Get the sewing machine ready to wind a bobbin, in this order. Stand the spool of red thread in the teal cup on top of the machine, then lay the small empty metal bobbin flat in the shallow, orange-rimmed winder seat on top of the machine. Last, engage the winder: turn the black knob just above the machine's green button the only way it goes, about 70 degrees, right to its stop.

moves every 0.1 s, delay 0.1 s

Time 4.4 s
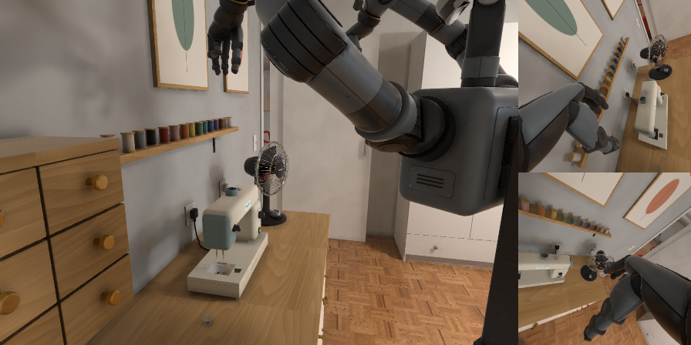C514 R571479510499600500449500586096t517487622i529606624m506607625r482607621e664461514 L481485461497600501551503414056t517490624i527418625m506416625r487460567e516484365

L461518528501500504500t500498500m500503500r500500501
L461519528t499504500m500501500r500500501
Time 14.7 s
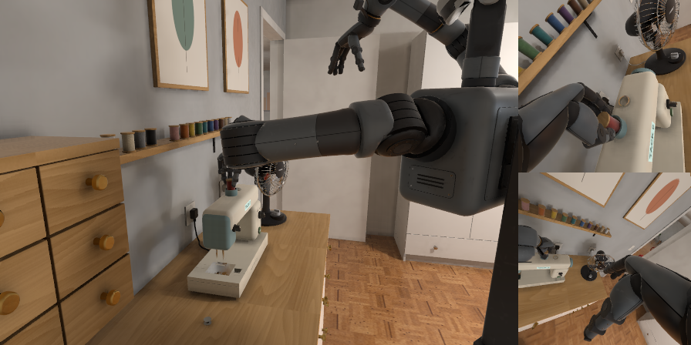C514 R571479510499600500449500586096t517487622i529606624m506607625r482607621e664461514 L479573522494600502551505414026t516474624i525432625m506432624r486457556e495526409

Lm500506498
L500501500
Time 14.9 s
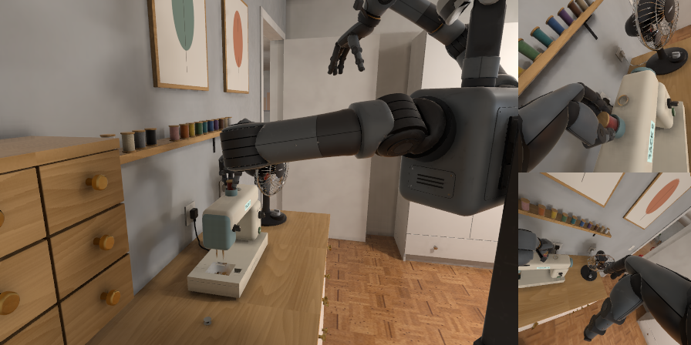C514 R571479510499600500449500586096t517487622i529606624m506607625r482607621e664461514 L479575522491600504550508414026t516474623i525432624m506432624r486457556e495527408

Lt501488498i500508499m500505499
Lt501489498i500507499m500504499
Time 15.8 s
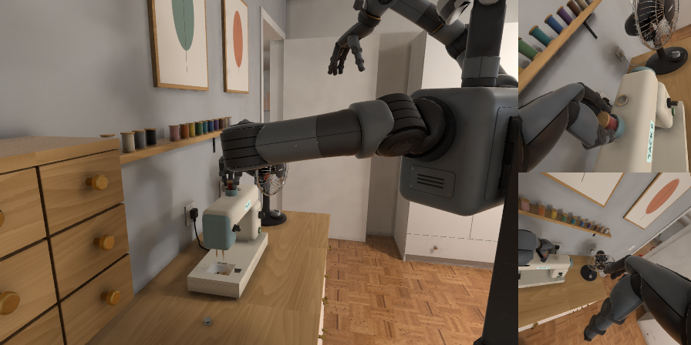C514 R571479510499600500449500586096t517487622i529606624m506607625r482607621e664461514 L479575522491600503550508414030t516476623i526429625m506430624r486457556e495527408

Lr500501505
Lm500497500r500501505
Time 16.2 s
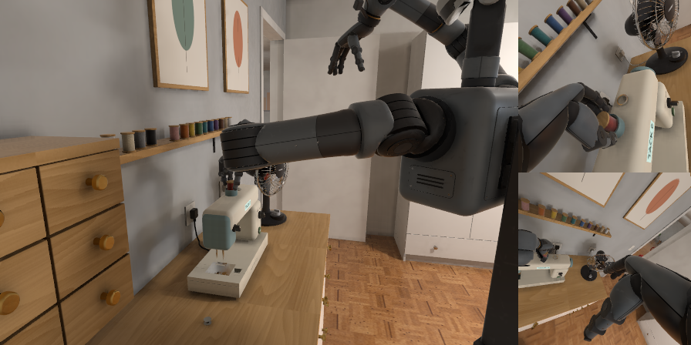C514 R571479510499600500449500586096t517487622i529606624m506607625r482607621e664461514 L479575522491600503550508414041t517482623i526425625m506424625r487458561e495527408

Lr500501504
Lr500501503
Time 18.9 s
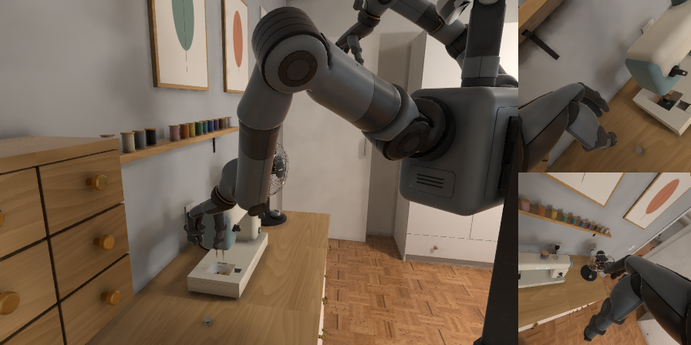C514 R571479510499600500449500586096t517487622i529606624m506607625r482607621e664461514 L468597443496600502589505454041t517482623i526425625m506424625r487460567e511489367

L499552491500492500500
L499551492500492499500
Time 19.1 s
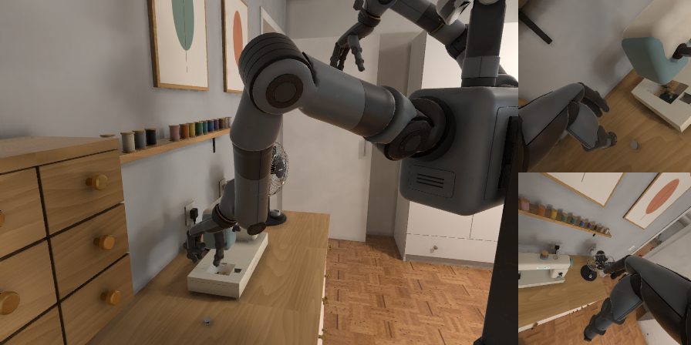C514 R571479510499600500449500586096t517487622i529606624m506607625r482607621e664461514 L468608442496600501591504460041t517482623i526425625m506424625r487460567e507497369

L499550493500492499500
L500545495
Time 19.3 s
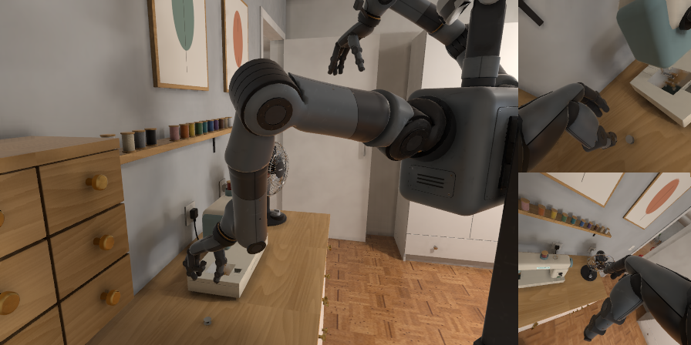C514 R571479510499600500449500586096t517487622i529606624m506607625r482607621e664461514 L468619440497600501594503465041t517482623i526425625m506424625r487460567e503505371

L500538497
L500527499
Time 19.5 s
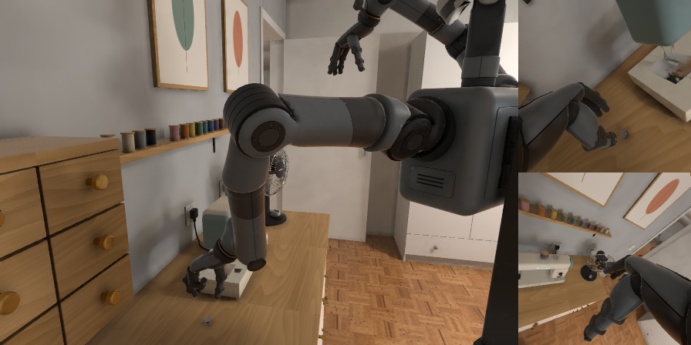C514 R571479510499600500449500586096t517487622i529606624m506607625r482607621e664461514 L468627439497600501595503469041t517482623i526425625m506424625r487460567e501513373

L500517500e497513507
L500508500
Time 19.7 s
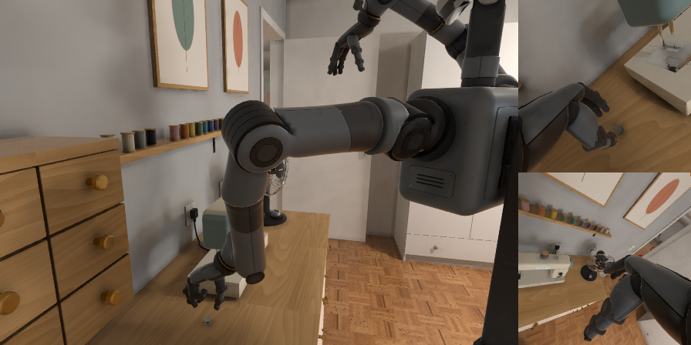C514 R571479510499600500449500586096t517487622i529606624m506607625r482607621e664461514 L468636438497600501595503469041t517482623i526425625m506424625r487460567e501519375

L500502501
L501501500
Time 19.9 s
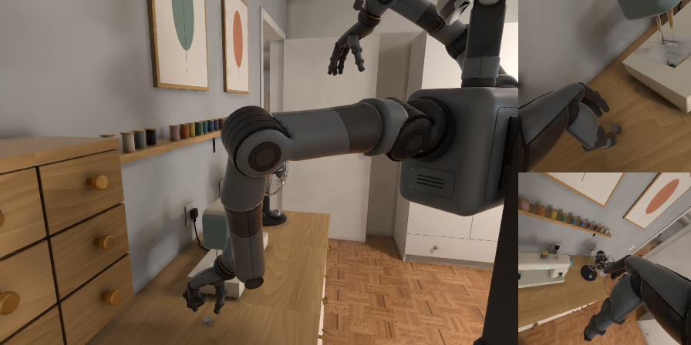C514 R571479510499600500449500586096t517487622i529606624m506607625r482607621e664461514 L468638438497600501595503469041t517482623i526425625m506424625r487460567e500520376

hold
hold
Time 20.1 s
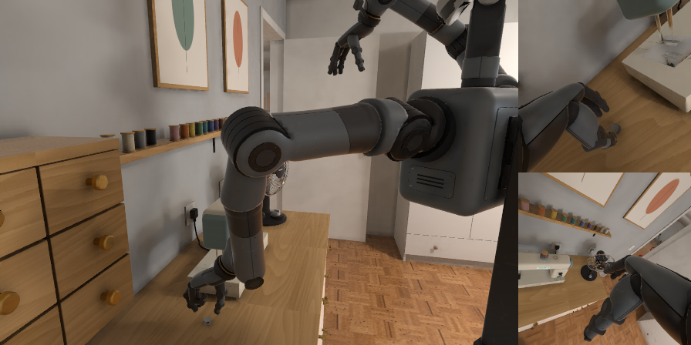C514 R571479510499600500449500586096t517487622i529606624m506607625r482607621e664461514 L468639438497600501595503469041t517482623i526425625m506424625r487460567e500520376

hold
L502507499
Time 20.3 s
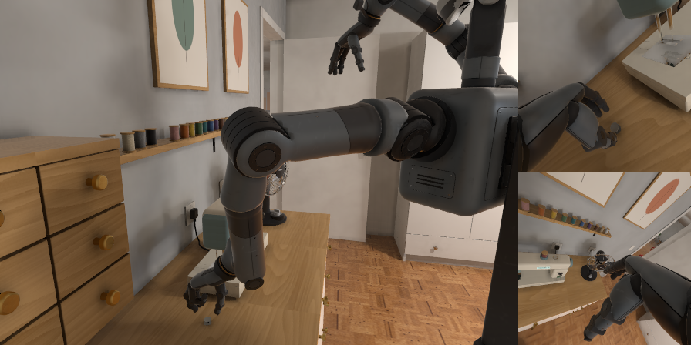C514 R571479510499600500449500586096t517487622i529606624m506607625r482607621e664461514 L468639438497600501595503469041t517482623i526425625m506424625r487460567e500520376

L503514499
L502517499
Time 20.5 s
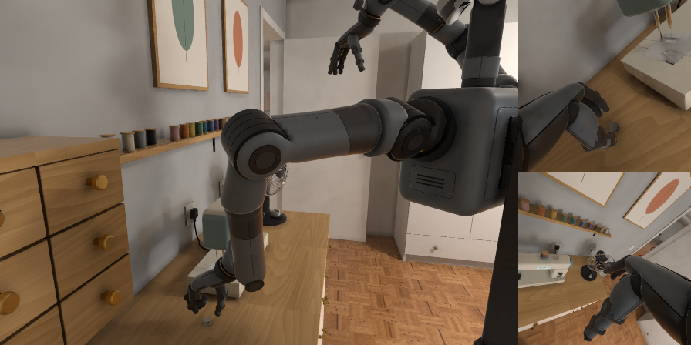C514 R571479510499600500449500586096t517487622i529606624m506607625r482607621e664461514 L469641438497600501595503469041t517482623i526425625m506424625r487460567e500521376

L501515499
L500511500
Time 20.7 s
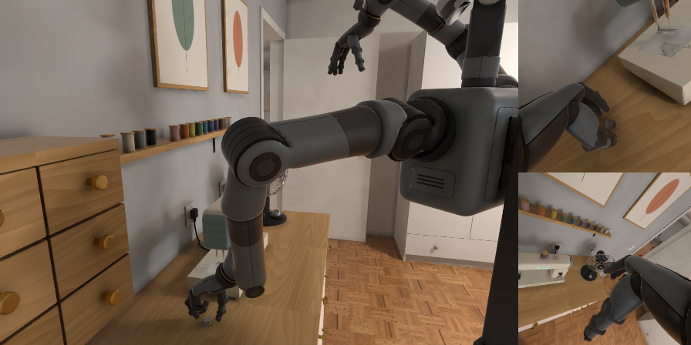C514 R571479510499600500449500586096t517487622i529606624m506607625r482607621e664461514 L469644438497600501595503469041t517482623i526425625m506424625r487460567e500524377

L500508500
hold
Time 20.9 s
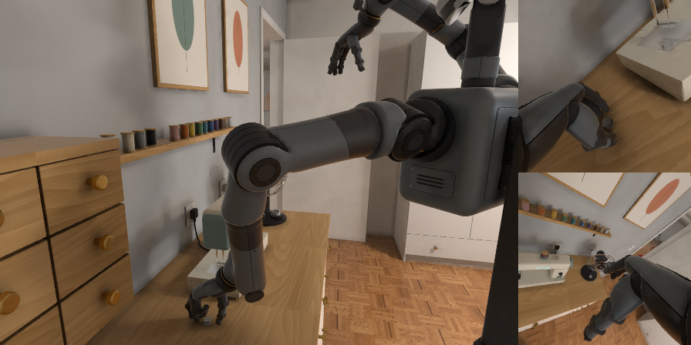C514 R571479510499600500449500586096t517487622i529606624m506607625r482607621e664461514 L469646438497600501595503469041t517482623i526425625m506424625r487460567e500526377

hold
hold
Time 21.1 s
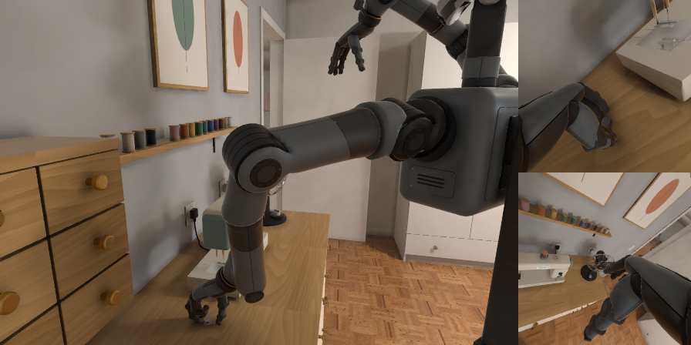C514 R571479510499600500449500586096t517487622i529606624m506607625r482607621e664461514 L469646438497600501595503469041t517482623i526425625m506424625r487460567e500527378

hold
L500501499t500495500i499506500m500506500
L499500499t500489500i499512500m500511500
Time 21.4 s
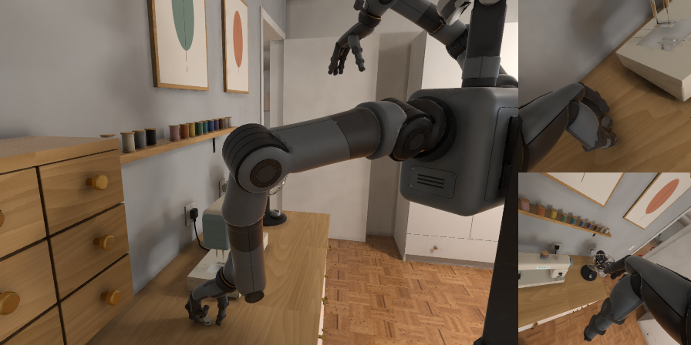C514 R571479510499600500449500586096t517487622i529606624m506607625r482607621e664461514 L469647438497600501595503469041t517482623i526425625m506424625r487460567e500527377

L499499499t500489500i499513500m500512500
Lt500489500i499507500m500511500
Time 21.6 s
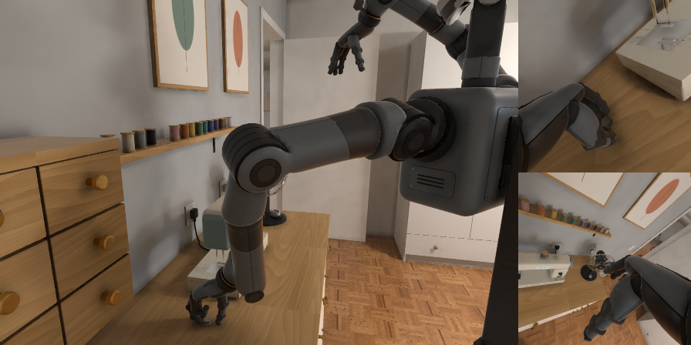C514 R571479510499600500449500586096t517487622i529606624m506607625r482607621e664461514 L469646438497600501595503469036t517480623i526428625m506427625r487460567e500527377

Lt500492500i499506499m500505500
Lt500498500m500504500
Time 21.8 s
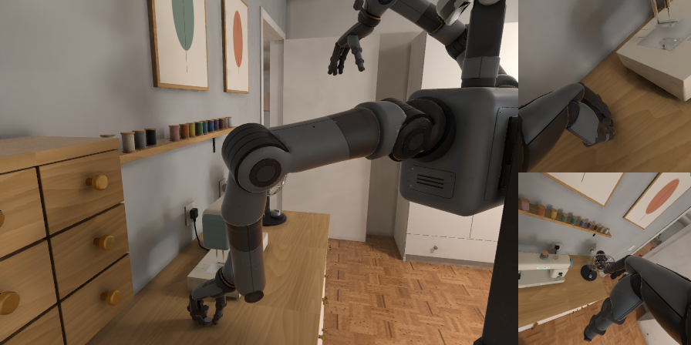C514 R571479510499600500449500586096t517487622i529606624m506607625r482607621e664461514 L468646438497600501595503469017t517471623i525437625m506437625r487460567e500526377

Lm500502499
Lt501496498i500504499m500503498r500500498
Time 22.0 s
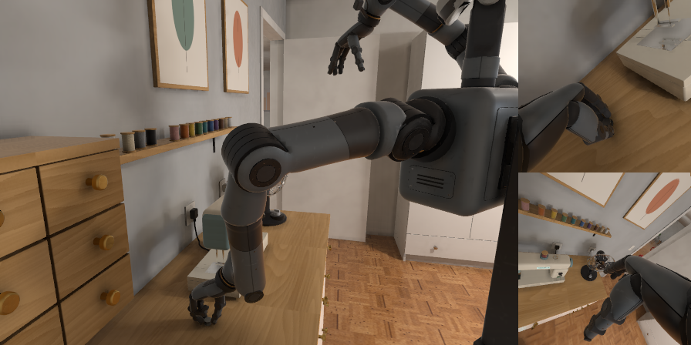C514 R571479510499600500449500586096t517487622i529606624m506607625r482607621e664461514 L468646438497600501595503469014t517469624i525438625m506439625r487460567e500526377

Lt501493498m500503498r500500497
Lt501491498i500504499m500504499r500500497
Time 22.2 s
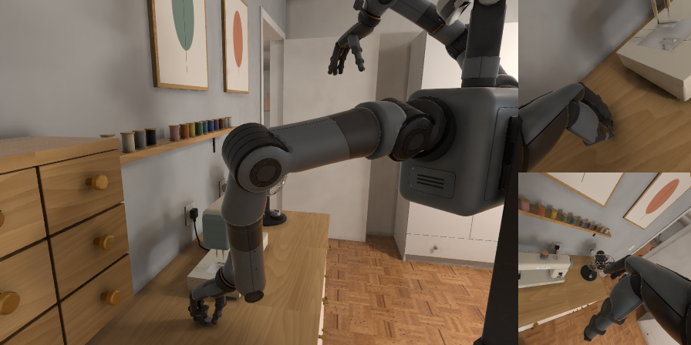C514 R571479510499600500449500586096t517487622i529606624m506607625r482607621e664461514 L469646438497600501595503469014t517470624i525439625m506440625r487460566e500526377

Lt501492498i500505499r500500497
Lr500500497
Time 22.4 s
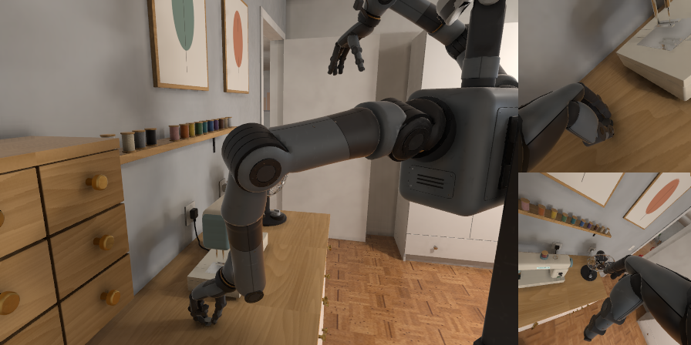C514 R571479510499600500449500586096t517487622i529606624m506607625r482607621e664461514 L468646438497600501595503469013t517469623i525439625m506440624r487460564e500526377

Lr500500497
hold
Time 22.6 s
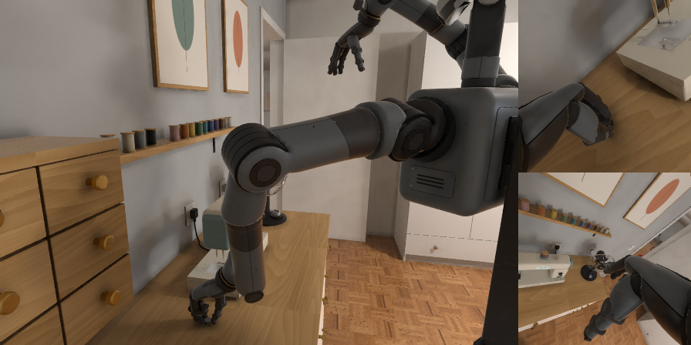C514 R571479510499600500449500586096t517487622i529606624m506607625r482607621e664461514 L468646438497600501595503469013t517469623i525440625m506440625r487460562e500526377

L500499500r500500497
L500491500
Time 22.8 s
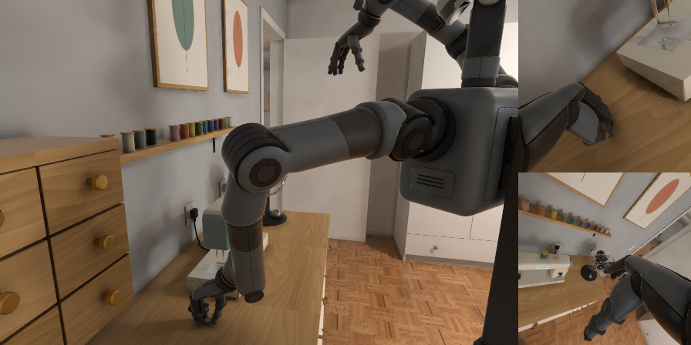C514 R571479510499600500449500586096t517487622i529606624m506607625r482607621e664461514 L468646438497600501595503469013t517469623i525440625m506440625r487460560e500526377

L500481500
L500469500r500499499
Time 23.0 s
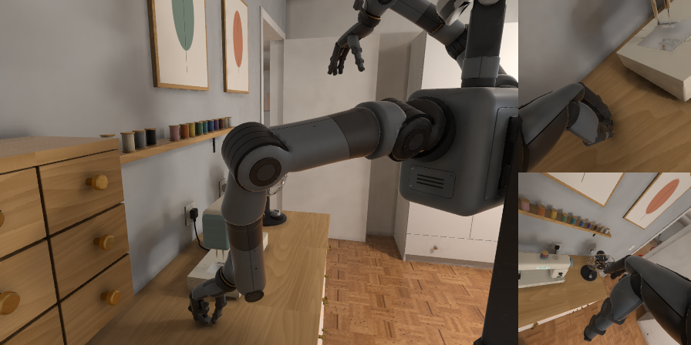C514 R571479510499600500449500586096t517487622i529606624m506607625r482607621e664461514 L468645438497600501595503469013t517469623i525440625m506440625r487460559e500525377

L501460502
L501453504500502500500
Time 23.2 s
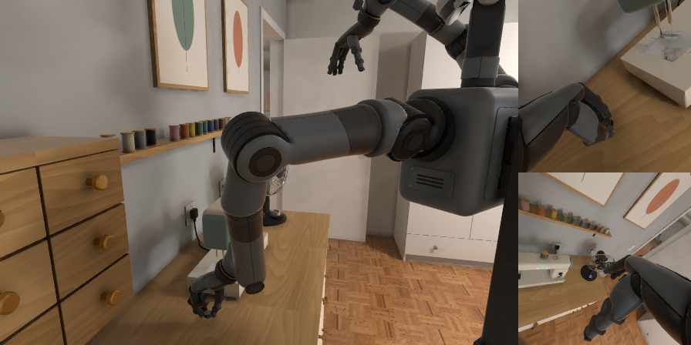C514 R571479510499600500449500586096t517487622i529606624m506607625r482607621e664461514 L468639438497600501595503469013t517469623i525440625m506440625r487460558e500520375

L501449506500503500500r500499499
L501448506500503500500
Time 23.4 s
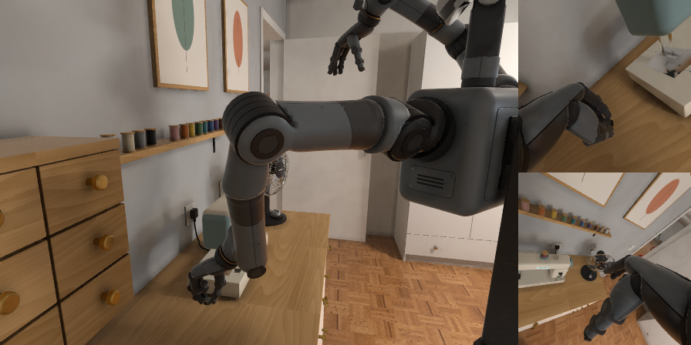C514 R571479510499600500449500586096t517487622i529606624m506607625r482607621e664461514 L468628439497600501595503468013t517469623i525440625m506440625r487459558e502512373

L501448507500504500500
L502447507500504500500
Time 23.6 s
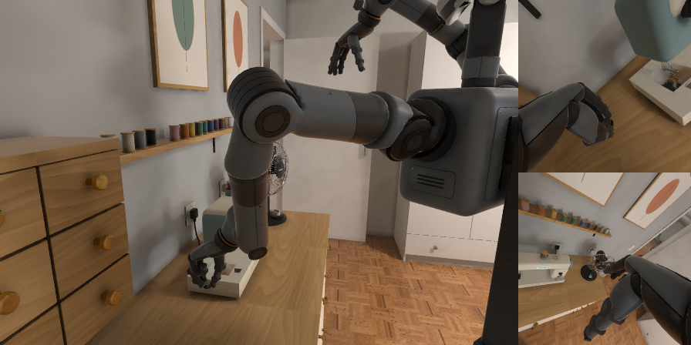C514 R571479510499600500449500586096t517487622i529606624m506607625r482607621e664461514 L469617440496600501594504466013t517469623i525440625m506440625r487458557e504504371

L502447508500504500500
L502448507500503499500
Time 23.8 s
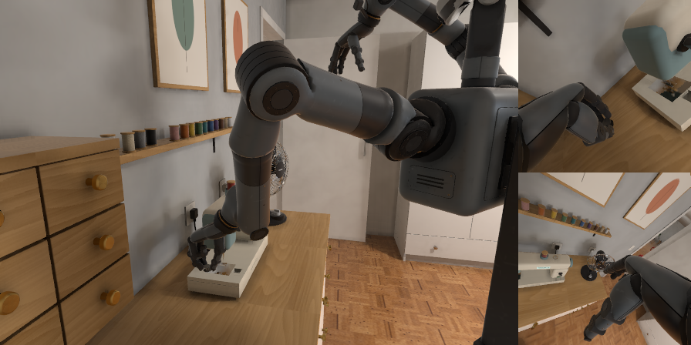C514 R571479510499600500449500586096t517487622i529606624m506607625r482607621e664461514 L469609441496600501593504464013t517469623i525440625m506440625r487458557e508495369

L501448507500503499500e523471489
L501447509500504500500
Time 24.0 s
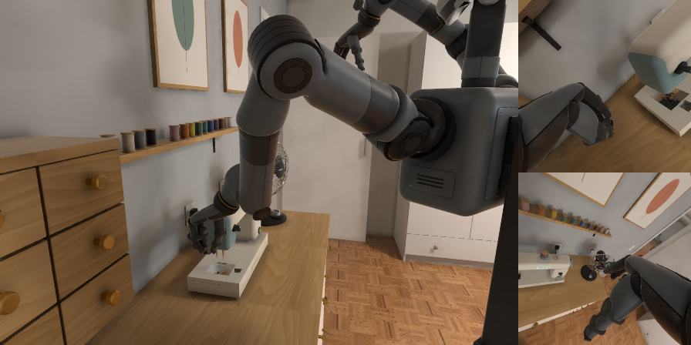C514 R571479510499600500449500586096t517487622i529606624m506607625r482607621e664461514 L469597443496600502592504461013t517469623i525440625m506440625r487458557e512488367

L502449511500504500500
L503453519499504500500
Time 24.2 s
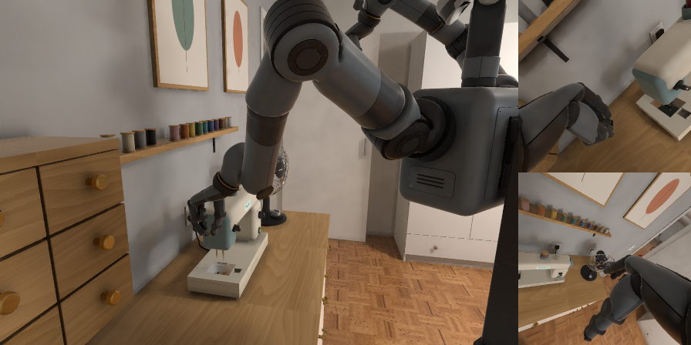C514 R571479510499600500449500586096t517487622i529606624m506607625r482607621e664461514 L469583445497600502591504458013t517469623i525440625m506440625r487458557e517482364

L504457528499503500500
L505467538500503500500
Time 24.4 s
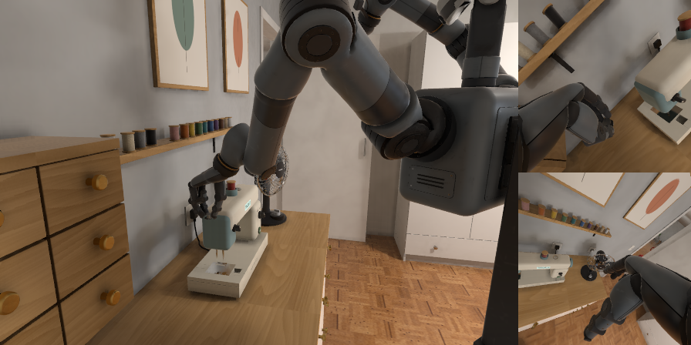C514 R571479510499600500449500586096t517487622i529606624m506607625r482607621e664461514 L470572449497600502589504455013t517469623i525440625m506440625r487458557e521478363

L506479546500504499500
L506489550500504499500
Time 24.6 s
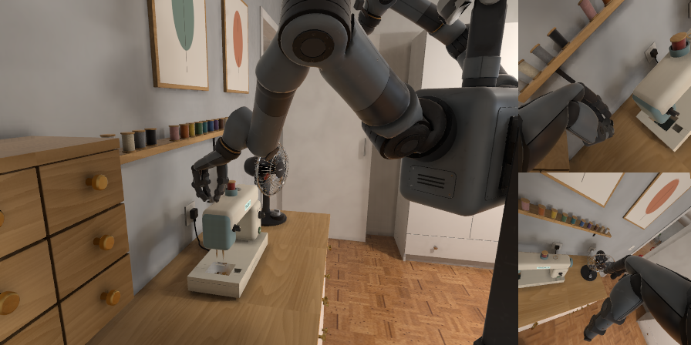C514 R571479510499600500449500586096t517487622i529606624m506607625r482607621e664461514 L471565456496600502588504453013t517469623i525440625m506440625r487458557e519479364

L506495552500503500500
L507498553500503501500
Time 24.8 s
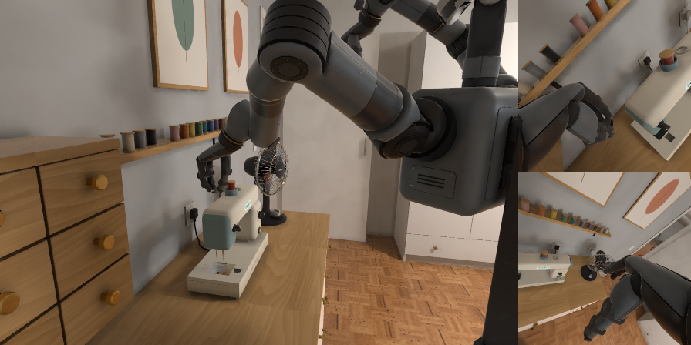C514 R571479510499600500449500586096t517487622i529606624m506607625r482607621e664461514 L473562467497600502587503450013t517469623i525440625m506440625r487458557e512486368

L508498553500504501500
L508498553500504500500e475540542
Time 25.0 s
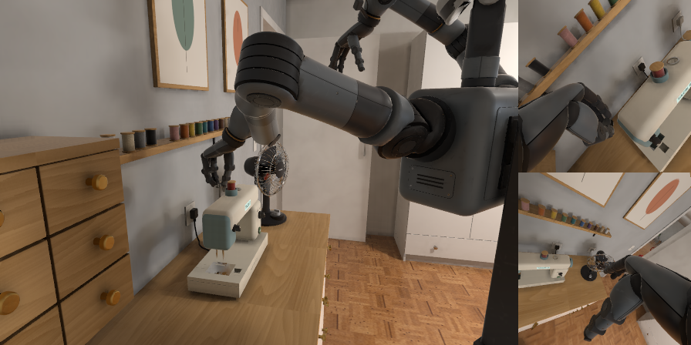C514 R571479510499600500449500586096t517487622i529606624m506607625r482607621e664461514 L474561479497600501586503448013t517469623i525440625m506440625r487458557e504496375

L508499553501503500500e481536546
L509498553501503501500e486533547
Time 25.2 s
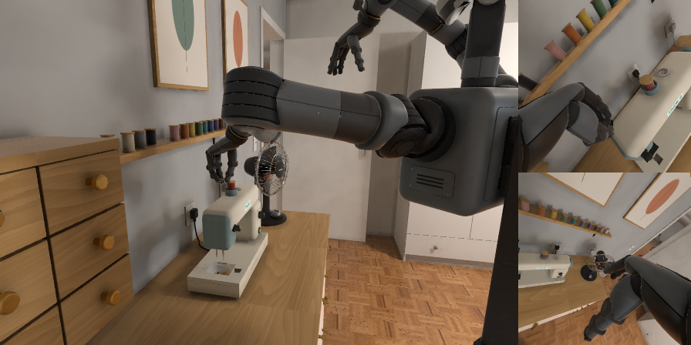C514 R571479510499600500449500586096t517487622i529606624m506607625r482607621e664461514 L476561490498600501584503446013t517469623i525440625m506440625r487458557e498505384

L508499552500504501500e492526549
L508499553500504500500
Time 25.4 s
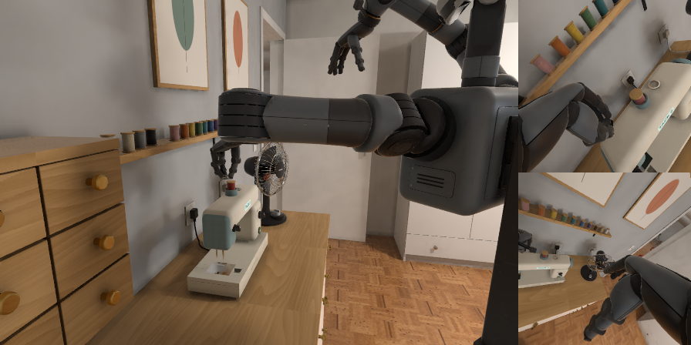C514 R571479510499600500449500586096t517487622i529606624m506607625r482607621e664461514 L477561499498600502583503444013t517469623i525440625m506440625r487458557e495513394

L508499552501504500500
L507499550501504501500
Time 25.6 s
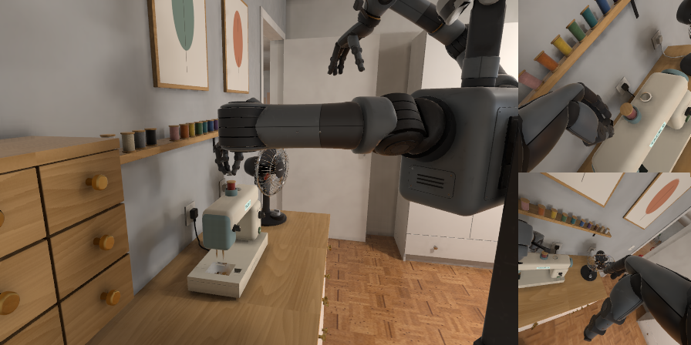C514 R571479510499600500449500586096t517487622i529606624m506607625r482607621e664461514 L479560513498600501581503441013t517469623i525440625m506440625r487458557e494517406

L506500547501503501500
L506507539501502500500
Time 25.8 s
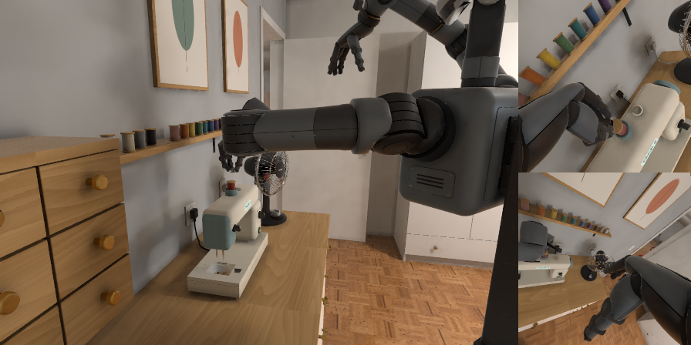C514 R571479510499600500449500586096t517487622i529606624m506607625r482607621e664461514 L481560524498600502579503439013t517469623i525440625m506440625r487458557e495520417

L504514530501502500500
L501520517
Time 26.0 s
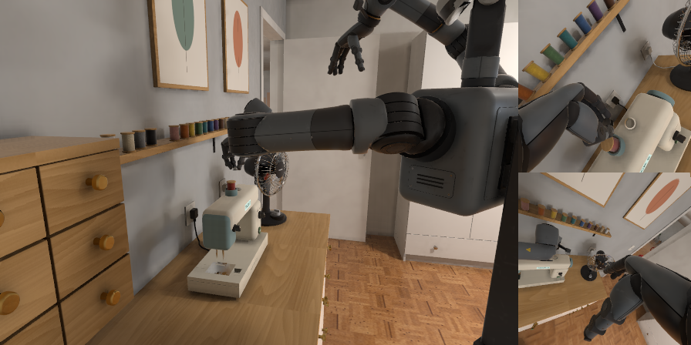C514 R571479510499600500449500586096t517487622i529606624m506607625r482607621e664461514 L482561533498600502578503437013t517469623i525440625m506440625r487458557e497522425

L500521506
L499517500
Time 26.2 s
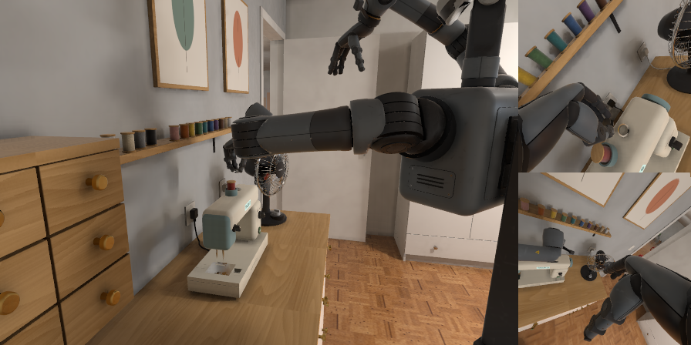C514 R571479510499600500449500586096t517487622i529606624m506607625r482607621e664461514 L483564537498600501577502437013t517469623i525440625m506440625r487458557e499524429

L499511499
L500506499
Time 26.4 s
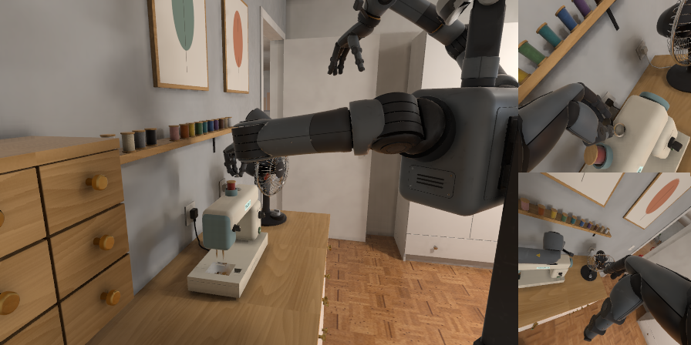C514 R571479510499600500449500586096t517487622i529606624m506607625r482607621e664461514 L483569538498600502577503437013t517469623i525440625m506440625r487458557e499526430

hold
hold
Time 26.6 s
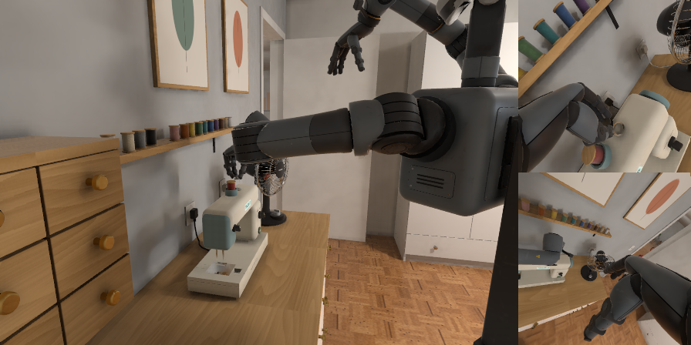C514 R571479510499600500449500586096t517487622i529606624m506607625r482607621e664461514 L483571538498600502577503437013t517469623i525440625m506440625r487458557e499527429

L500500500
hold
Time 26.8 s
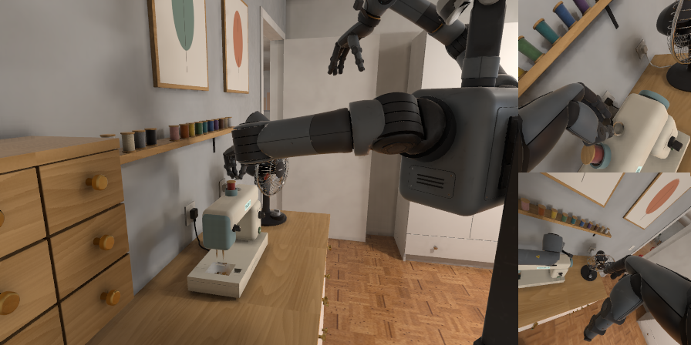C514 R571479510499600500449500586096t517487622i529606624m506607625r482607621e664461514 L483571538498600502577503437013t517469623i525440625m506440625r487458557e499527429

hold
hold
L499507501
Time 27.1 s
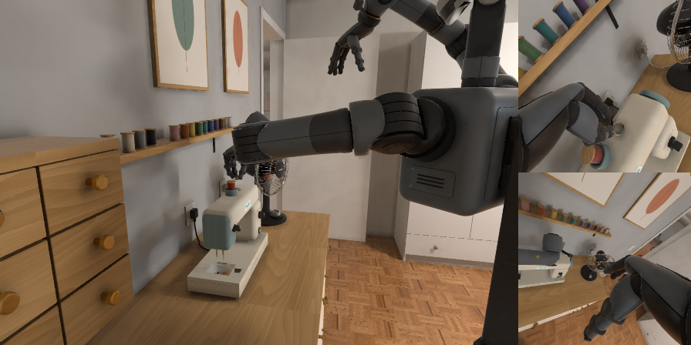C514 R571479510499600500449500586096t517487622i529606624m506607625r482607621e664461514 L483571538498600502577503437013t517469623i525440625m506440625r487458557e499527429

L499515502e501503502
L500518502e501503502
